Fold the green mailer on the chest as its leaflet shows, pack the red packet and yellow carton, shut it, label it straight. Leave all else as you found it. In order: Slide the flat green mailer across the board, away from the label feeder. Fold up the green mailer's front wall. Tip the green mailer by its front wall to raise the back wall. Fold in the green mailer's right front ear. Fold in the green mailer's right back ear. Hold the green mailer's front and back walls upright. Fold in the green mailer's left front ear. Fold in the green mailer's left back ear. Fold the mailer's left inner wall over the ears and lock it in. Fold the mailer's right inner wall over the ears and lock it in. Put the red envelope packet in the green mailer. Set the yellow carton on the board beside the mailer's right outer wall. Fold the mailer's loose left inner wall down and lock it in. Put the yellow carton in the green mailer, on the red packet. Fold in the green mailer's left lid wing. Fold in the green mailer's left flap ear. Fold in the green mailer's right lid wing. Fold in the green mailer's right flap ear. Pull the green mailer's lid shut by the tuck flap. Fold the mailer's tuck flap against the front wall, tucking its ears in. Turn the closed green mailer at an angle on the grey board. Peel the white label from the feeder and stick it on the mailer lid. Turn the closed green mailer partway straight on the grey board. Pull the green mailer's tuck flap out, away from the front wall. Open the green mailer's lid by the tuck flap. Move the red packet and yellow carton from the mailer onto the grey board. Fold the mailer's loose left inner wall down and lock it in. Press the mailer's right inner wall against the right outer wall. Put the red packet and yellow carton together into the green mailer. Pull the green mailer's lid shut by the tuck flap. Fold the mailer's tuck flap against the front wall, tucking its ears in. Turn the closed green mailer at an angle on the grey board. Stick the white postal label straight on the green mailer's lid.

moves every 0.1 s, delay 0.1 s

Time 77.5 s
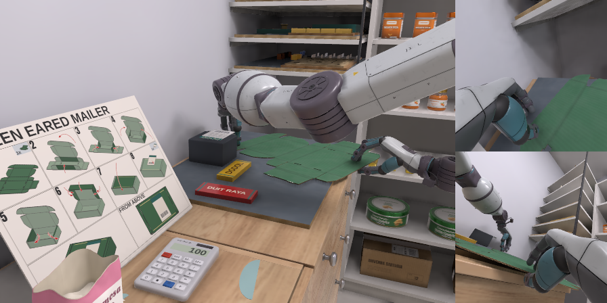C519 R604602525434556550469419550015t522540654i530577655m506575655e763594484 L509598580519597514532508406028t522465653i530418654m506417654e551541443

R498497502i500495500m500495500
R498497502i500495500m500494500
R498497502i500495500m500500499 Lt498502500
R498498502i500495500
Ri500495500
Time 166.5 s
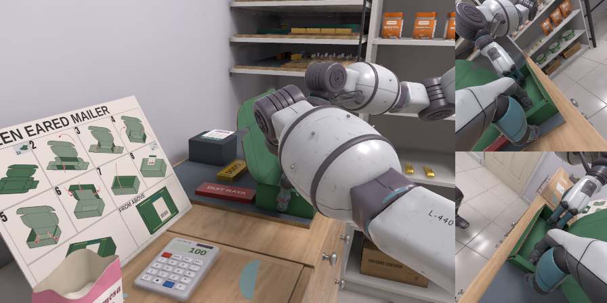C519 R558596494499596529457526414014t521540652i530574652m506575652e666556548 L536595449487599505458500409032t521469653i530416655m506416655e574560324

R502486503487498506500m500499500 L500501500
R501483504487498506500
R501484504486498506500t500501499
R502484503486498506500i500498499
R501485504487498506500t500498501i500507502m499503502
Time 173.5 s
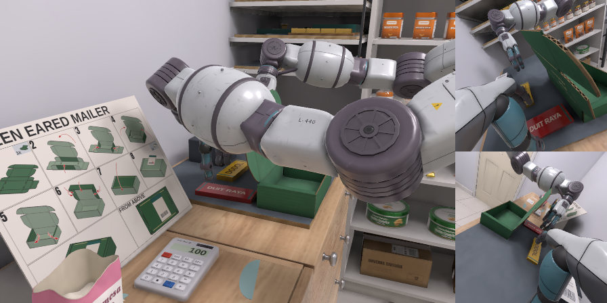C519 R530580542499600498458498409119t522463638i530652638m505652639e646538551 L495584473514599496465501406082t521493653i530391655m506391655e552542372

L505525504
L506531504500501500500
L503524502
L500518501
L500517500
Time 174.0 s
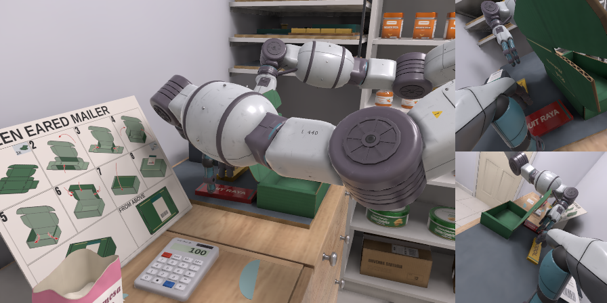C519 R530580542499600498458498409119t522463638i530652638m505652639e646538551 L497595474514599496464502407082t521493653i530391655m506391655e554546374

L501513500
L500506500
hold
Lt500498500m500501500
Lt500495500i500504500m500504500
Lt500491500i500507500m500508500
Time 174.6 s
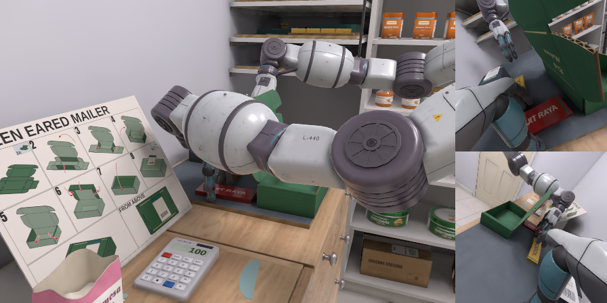C519 R530580542499600498458498409119t522463638i530652638m505652639e646538551 L497599474514599497464502407081t521492653i530391655m506391654e555547375

Lt500489500i500510500m500511500
Lt500489500i500511500m500512500
Lt500490500i500511500m500512500
Lt500491500i500511500m500512500
Lt500502500i500501500m499500500
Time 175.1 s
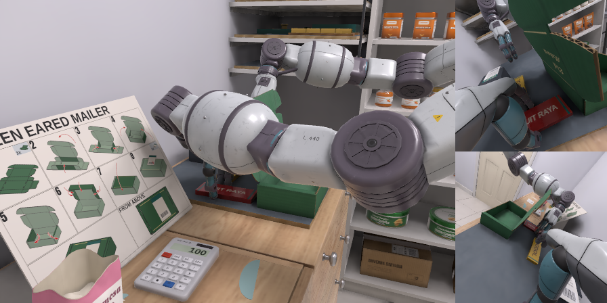C519 R530580542499600498458498409119t522463638i530652638m505652639e646538551 L497599474514599497464502407055t521480653i530405655m506405655e555547375

Lt501496499i500501499m500499499
Lt501490499i500503499m500500499
Lt501488498i500506499m500502499
L500500500t500488498i500508499m500505499
Li500509499
Lt500489499
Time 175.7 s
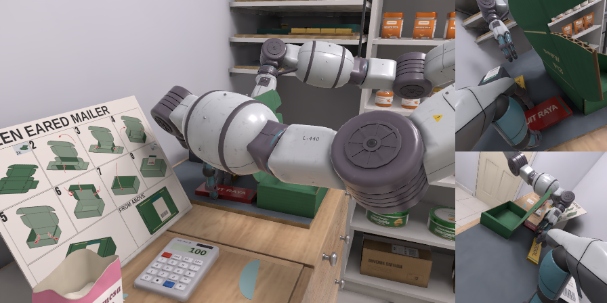C519 R530580542499600498458498409119t522463638i530652638m505652639e646538551 L497599474514599497464502407054t521479653i530405654m506405654e555547375

hold
hold
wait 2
L497478499e493490496
L494457495
L487450483
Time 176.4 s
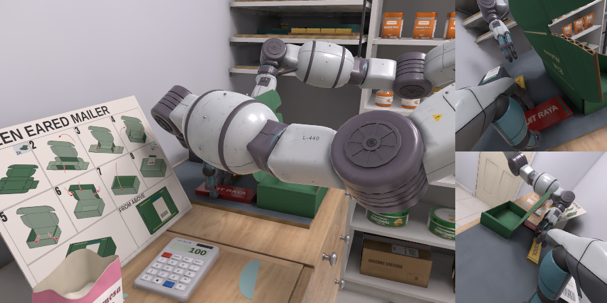C519 R530580542499600498458498409119t522463638i530652638m505652639e646538551 L496594474514599496464501407053t521479653i530406655m506405654e552544373

L484464470
L480472462
R497500498 L479472461
R489502491 L484479461500499499500
R480504482 L489488459500497499500
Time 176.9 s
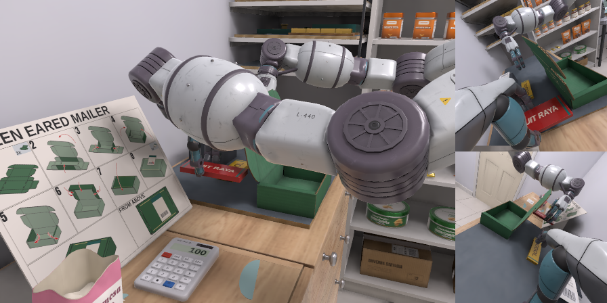C519 R529580542499600498458498409119t522463638i530652638m505652639e644538550 L487576458513599497464502407053t521479653i530406655m506405654e549537362

R475504477 L491493458500497499500
R474503475 L492493458500496500500
R477506471 L505495464500492500500e508505458
R481509467501501500500 L520499469499487500500
R483509465 L529500473499485499500
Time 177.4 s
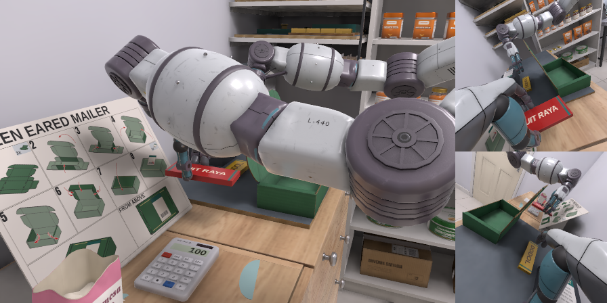C519 R518583529500600498458498409119t522463638i530652638m505652639e633539542 L486573438514599498474502403053t521480653i530406655m506405654e553540342

R483508464500501501500 L530498473500484499500
R483509464500502501500 L529499473501484499500
R483510467 L529501474501484500500
R489506479 L529501482500485500500
R496502491 L530501489500484499500
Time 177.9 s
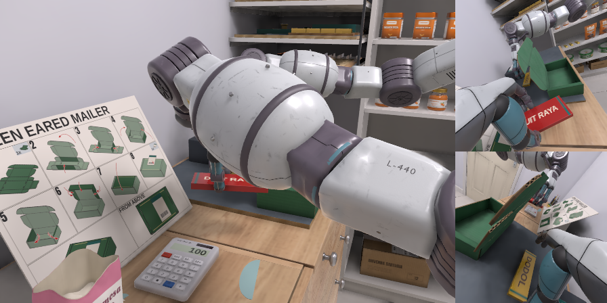C519 R509587511500600499456499410119t522463638i530652638m505652639e627542534 L501573425513599502502501400053t521480653i530406655m506405654e566546316

L531501495500484499500
L532501495500484499500
L531501495501485500500
L530501494501484500500
L531502494500484500500
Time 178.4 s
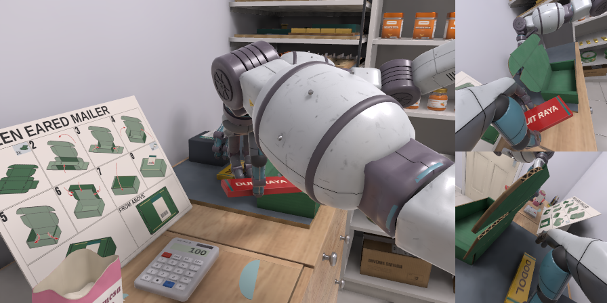C519 R509587510499600499456498410119t522463638i530652638m505652639e627542534 L517573422513599505530501405053t521480653i530406655m506405654e577547301

L530501496500484499500
L527501505500485499500
L525502515500485500500
L523502520500484500500
L522501521500484500500t502488499m500504500
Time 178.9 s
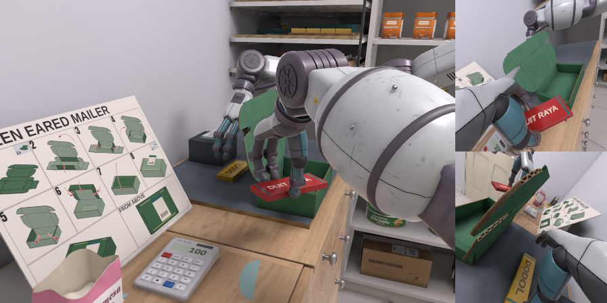C519 R509587510499600499456498410119t522463638i530652638m505652639e627542534 L531574424511599509556501417053t521480653i530406655m506405654e584551297

L522501521500484500500
L522500521500484500500
L522501521500484500500
L522500523500485501500
L518500530500487502500
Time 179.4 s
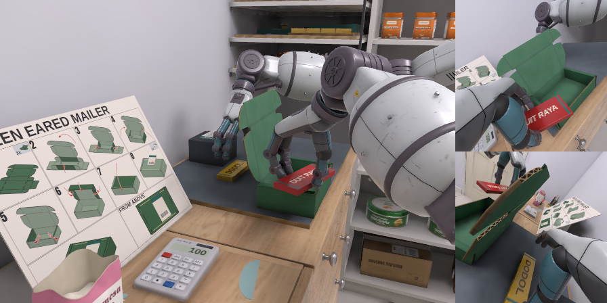C519 R509587510499600499456498410119t522463638i530652638m505652639e627542534 L542574435508599512577501436053t522480653i530406655m506406655e586563309

L514501537500488502500
L510501542501489503500
L510502543501490503500
L511501543501490503500e499519553
L511501540501490503500e500516550
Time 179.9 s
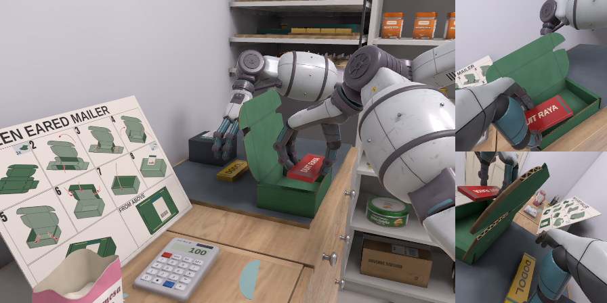C519 R509587510499600499456498410119t522463638i530652638m505652639e627542534 L548575454502599515588506454053t522480653i530406655m506406655e586575334

L507500527
L503500511500498501500
hold
L500500498t500488498
hold
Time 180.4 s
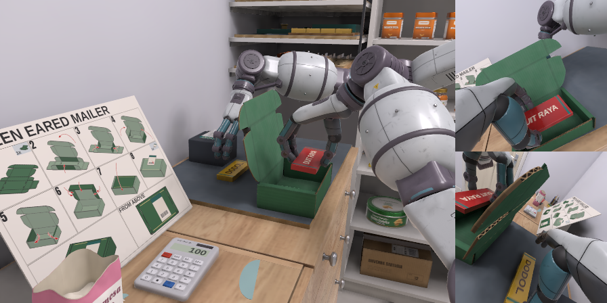C519 R509587510499600499456498410119t522463638i530652638m505652639e627542534 L550575464498599516592508461053t522480653i530406655m506406655e586577342

hold
hold
L499501500
hold
hold
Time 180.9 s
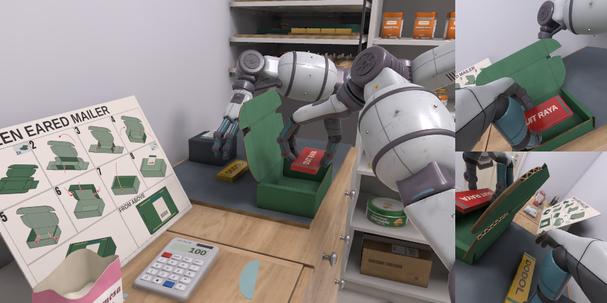C519 R509587510499600499456498410119t522463638i530652638m505652639e627542534 L550575463498599516591508460053t521479653i530406655m506406655e586577342

hold
hold
R495517495500499500500 L491517509500499500500
R491533490500497500500e489503486 L482533516
R492537490 L485538513
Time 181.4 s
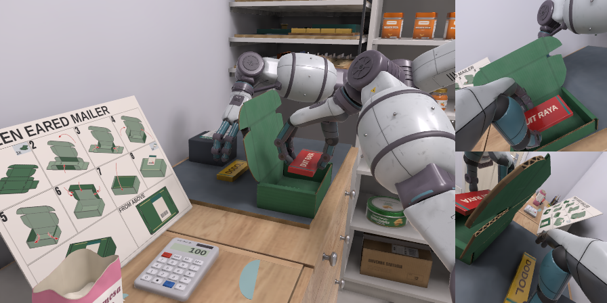C519 R508594508499600498457498410119t522463638i530652638m505652639e625543531 L547581467498599516592508461053t521479653i530406655m506406655e587579343

R495525497 L491527505
R500519499 L498521501
R502517500500500500500t500501501i500498501m500499501 L500519500
R501508500t500505503i500495504m500496504 L500517500e505502494
R499499501t500509506i500492507m500492507 L499515500e503501494
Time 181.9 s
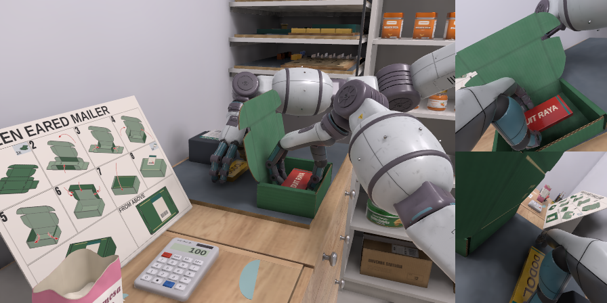C519 R507604507500600498458498409119t522465639i530650640m505651640e624545528 L545593468498599516592508461053t521479653i530406655m506406655e591581342

R499495500t500511507i500490508m500490508 L499513500
R500494500t500500502i500488508m500489508 L501512500t500491499i500506499m500503499
Rt500492495i500488507m500489507 L501508500t500497500i500502500m500501500
Ri500489506m500489506 Lt500501500i500499500m500499500
Rt500495496i500492504m500493503
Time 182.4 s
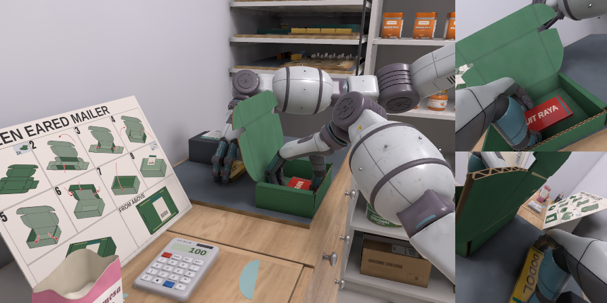C519 R506601507499600498458498409119t522465640i530634651m506636652e624544528 L544597468498599516592508461055t521480653i530405655m506405655e592581340

Rt499503501i500501499m500500499 Lt500501500i500499500m500499500
Rt500507504i500501498m500500498 Lt500502500i500499500m500499500
Rt500510505i500499499m500499499 Lt500504500i500497500m500497500
Rt500509504i500495501m500496501 Lt500505500i500497500m500496500
Rt500508503i500495502m500495502 Lt500505500m500495500
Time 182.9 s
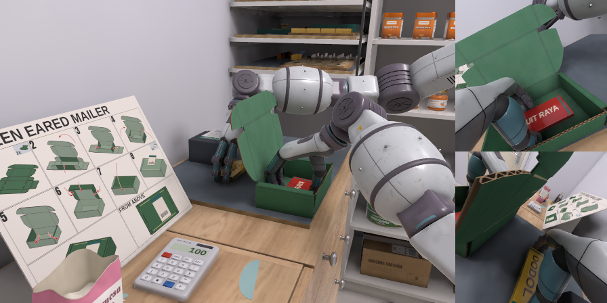C519 R506602507499600498458498409119t522474644i530631651m506635651e624545529 L544597468498599516592508461059t521482653i530402655m506403655e592581340

Rt500506502i500494503m500494502 Lt500505500
Rt500505502i500492504m500494503 Lt500505499m500496499
Rt500505502i499490504m500494503
Rt499506502i499488504m500493502
hold
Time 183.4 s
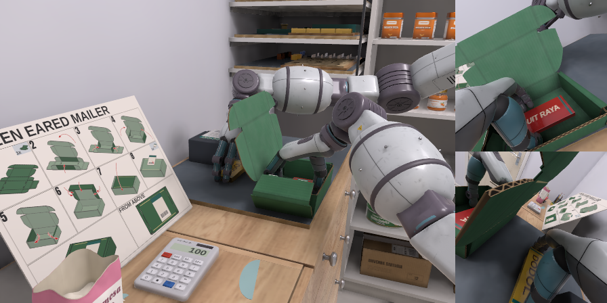C519 R506601507499600497458497409119t522476646i530632652m505633653e624545529 L544598468498599516592508461063t521484653i530401655m506401654e592581340

R500502501m500494501 Lt501504500
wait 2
R501500504 Lt500497501i500504500m500502501
R502498507 Lt500492501i500507500m500506501
R502497510 Lt500489500i500510500m500510500
R502495510 L500501501t500488500i500511500m500512500
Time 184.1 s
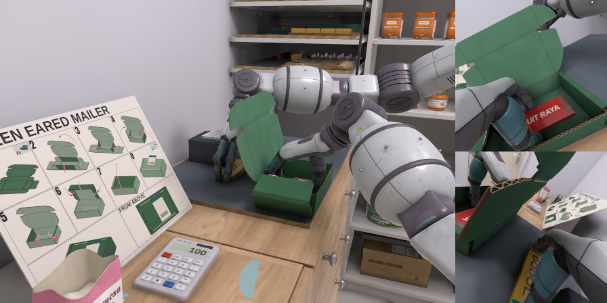C519 R507601510499600498458498409119t522476646i530632652m505632653e625544530 L544598468498599516592508461054t521480654i530407655m506405655e592581340

R504491512 L502500505t500498499i500501499m500501499
R507487515 L504500509t501493499i500502499m500501499
R509485518 L505501512t501487498i500504499m500502498
R510485521 L503500511t501491499i500504499m500503499
R515484526 L502500508t500498500i500502500m500502500
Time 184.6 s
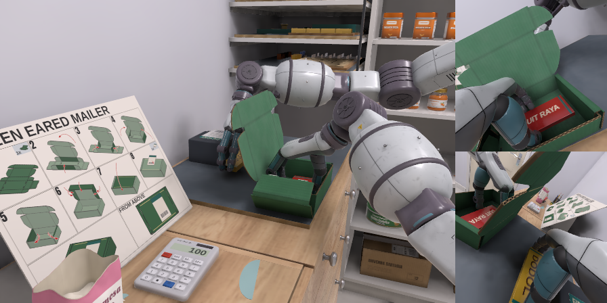C519 R510595518499600499458498409119t522476646i530632652m505632653e628542534 L546597472498599516592508461052t522478653i530408654m506405655e592582344

R519482532 L501501503t500503500i500500501m500501500
R522481537 Li500498500m500500501
R523482537e519491523 L500499500t500503500i500498500m500499500
R530486534e526494524 L500490500t500503500i500497500m500499500
R537491530 L499478499t500504500i500496500m500497499
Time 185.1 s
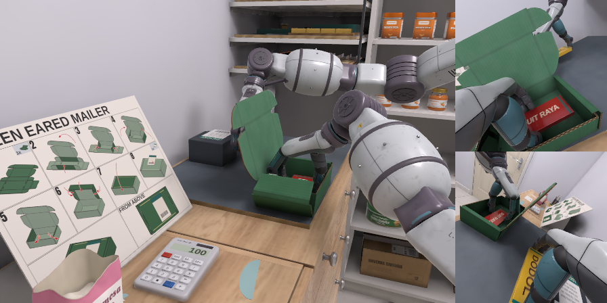C519 R522586535499600499458498409119t522476646i530632652m505632653e638539546 L546596473498599516592508461056t521482653i530407655m506404655e592582346

R542494527 L499469499t500503500i500495500m500496500
R542495524 L500470498t500501500i500495500m500497500
R540499510 L501474497t500499500m500499500e488493505
R537503495i500488504m501496501 L502477495
R537507485500499499500 L503480494
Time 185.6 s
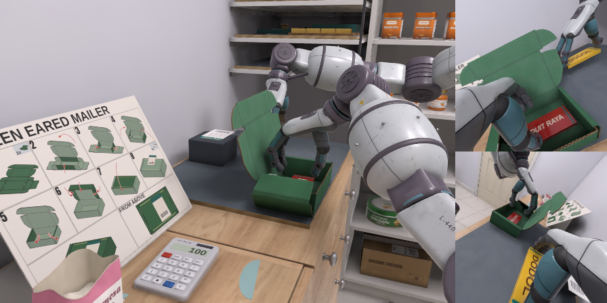C519 R542584543499600499458498409119t522476646i530632653m505632654e659543555 L546582472498599516592508461063t521484653i530401655m506401655e587579348

R536506484 L504480494
R537505485499499499500 L504479494
R535506486499499499500e535504508 L503481494500501501500
R525506487 L501486493501507502500
R514505488 L499493491501513502500
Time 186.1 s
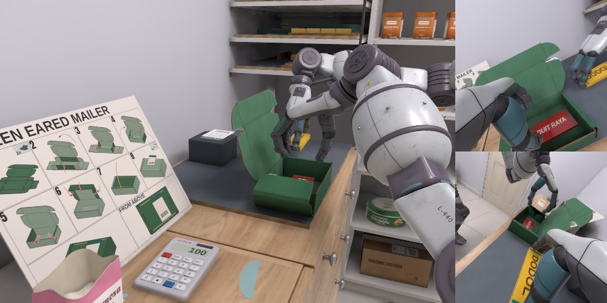C519 R560587536499600499459499409119t522476646i530632653m506632654e676546559 L548573469497599517590510458062t521483653i530401655m506401655e584577347

R508505487 L498497489502516503500
R507504488 L497498488503517503500
R508505489 L498498488503517503500e495485463
R509504490 L498497489503517503500e495483464
R508504489499499500500 L497497490503517503500e496482466
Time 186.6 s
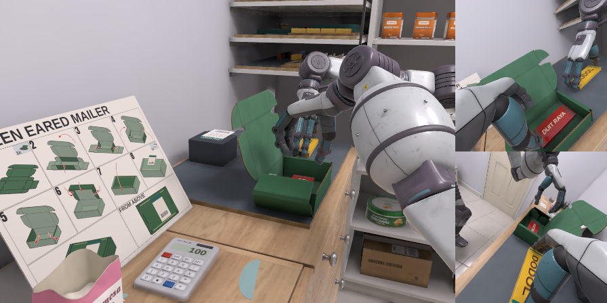C519 R564590530500600499459499409119t522476646i530632653m506632654e681548559 L547571463497598521574516434062t521483653i530401655m506401655e582571330

R508504489 L497498490503517503500e496482468
R508505488 L497499489503517502500
R508505489 L498498489503517502500
R508503489 L497496489503517503500
R508504489 L497498489503517503500t500498500i500501500m500502500
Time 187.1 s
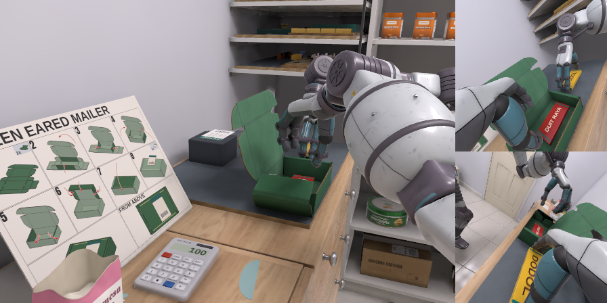C519 R568592524500600498460498408119t522476646i530632653m506632654e685549558 L546570458498597526550523417062t521483653i530401655m506401655e579561315

R504504491 L494502487503517503500t500496500i500502500m500502499
R500502494 L491505485503517502500t500498500i500501500
R498501496 L488507483503517502500
R498501496 L488508482503517502500
R498501495 L489508482503516503500
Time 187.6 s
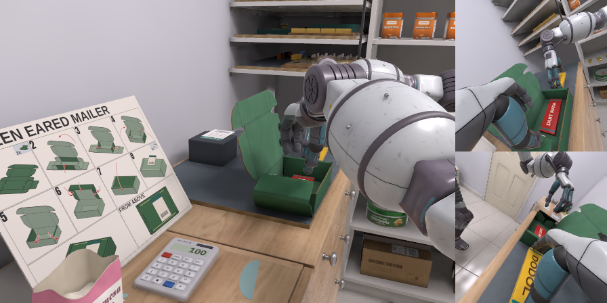C519 R569593521500600498460498408119t522476646i530632653m506632654e685550558 L542572451501595530522529407058t522481653i530402655m506403654e577550303

R498500495 L489507483503516503500
R498500495 L489507483503516503500
R497500496 L488507484502517502500
R497501495 L488508483502517502500
R497501495 L489506485502516502500
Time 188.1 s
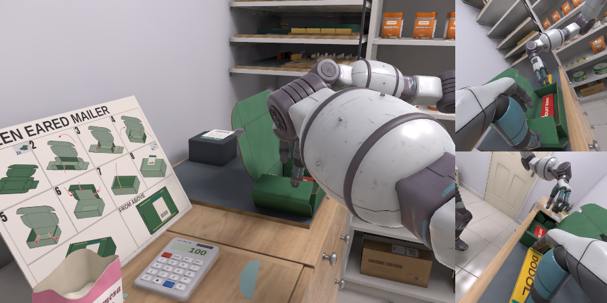C519 R567593519500600498460498408119t522476646i530632653m506632654e684551557 L537575442505594534493534406058t521481653i530402655m506403654e577545299

Rt500507502i499487504m500497500 L494505490501510502500
L498502496
hold
Ri499489503
hold
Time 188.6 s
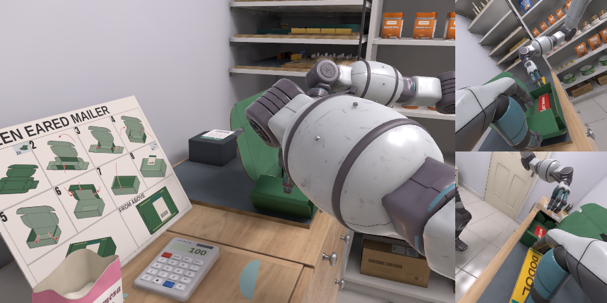C519 R567593518500600498460498408119t522476646i530632653m506632654e683552556 L535576440506594534484535408058t521481653i530402655m506403654e577545299

hold
R498500497t499507502m500493501 L499508499508500498500t500503500i500497500m500497500
R497500494t499506503i500501500m500493502 L499516499516501497500
R495501492t500495499i501511497m500499500 L498523498520500496500t500503500
R495499492t500497501m500502500 L497520498520500497500
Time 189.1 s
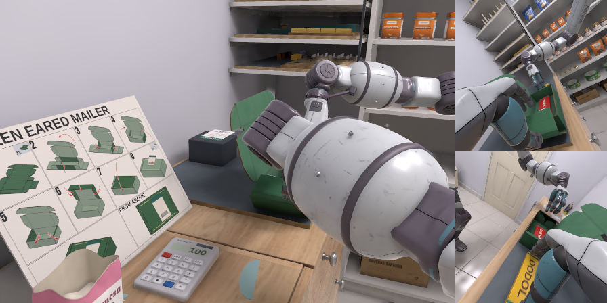C519 R566594516500600498460498408116t521485649i529618657m506624655e682552556 L535581440509586550485551415063t521484653i530400655m506400654e584552298

R497500495t500500502 L498514499513500498500
Rt500508504
Rt500502500i500503499m499500500
Rt500504500i500499500m500498500
Rt500507501i500497501m500496500
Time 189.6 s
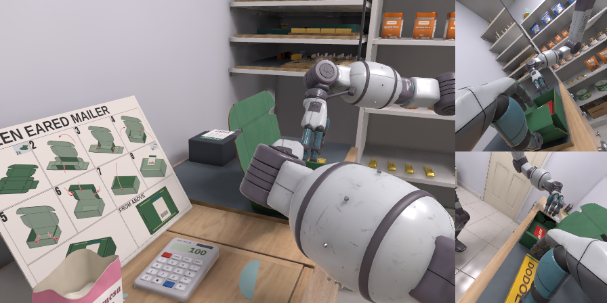C519 R565594515500600498460498408117t521486650i530621656m505626655e681553555 L534584440511580559486560421064t521484653i530400655m506400654e589559300

Ri500498500
hold
Rt500493500i500509498m500504500 L500500500
R499500500t500495500i500512497 L500500499
Rt500501501i500509497m500501500 L500500498
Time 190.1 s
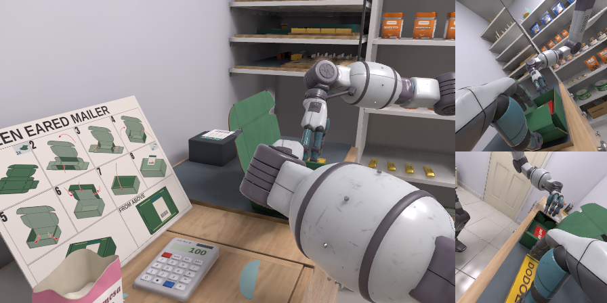C519 R565594515500600498460498408116t521487652i530622656m506626655e681553555 L534584440511580559486560421064t521484653i530400655m506400654e589559300

Rt500502501i500505499m500502500
hold
hold
hold
L503500505498500500500t500499500
Rm500501499 L505501510496499501500t500494500i500503500m500501500
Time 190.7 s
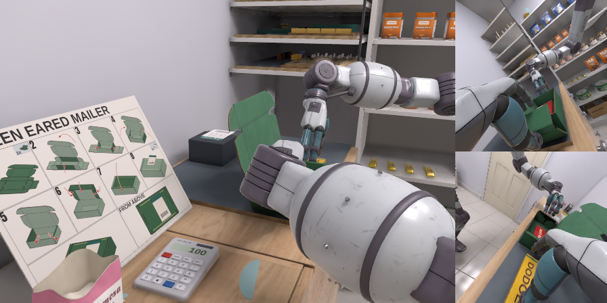C519 R565594515500600498460498408117t521489653i530627654m506627655e681553555 L534584440511580559486560421065t521484653i530400655m506400654e589558300

L506500514495500501500t500493500i500504500
R499500500m500502499 L506501514494500501500m500502500
L504500513494501502500t501494499i500504499m500503500
L503501511493502503500t501494499i500504499m500504500
L503501510493502503500t500493499i500504500
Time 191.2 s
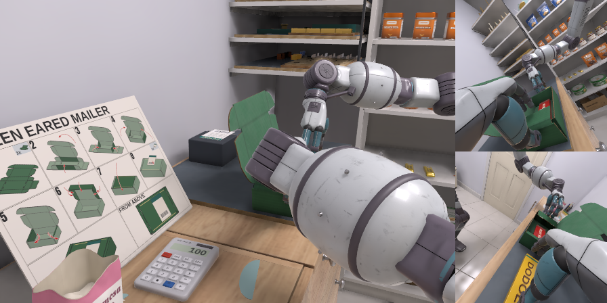C519 R565594515500600498460498408117t521489653i530627654m506627654e681553555 L537585446509586551484551416054t522477653i530405654m506402654e583556303

Rm500502500 L503501510493502503500i500504500m500503500
L504503510490501504500t500497500i500502500
L505504510486501505500t500497500i500502500m500502500e479485511
L503505508485502507500t500497500m500502500e477484513
Rm501504499 L501506506486505508500t501496500
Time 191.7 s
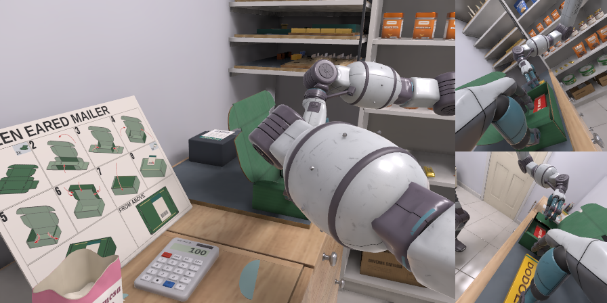C519 R565593515500600498460498408117t521489653i530627654m505626655e681552555 L538586450504594533479533408047t521475653i530409654m506406654e574550308

R500501499500500500500 L500507505486506508500
L499505504487506508500t501494500i500502500m500502500
L499504503492504506500t500493499i500503500m500502500
Rm500505499 L500502501t500491499i500504500m500502500
L501501500499500500500t500490499i500504500m500503500
